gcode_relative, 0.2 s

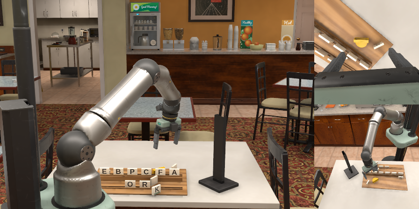R 563 384 154, -6 14 -99, 98 21 -3, 110. Base. Camera -280 -1152 729, 45 87 -22, 89 -46 -1

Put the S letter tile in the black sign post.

G91 G1 X19.7 Y0.7 Z-26.2 A0.7 B-0.4 C7.8 S101.0
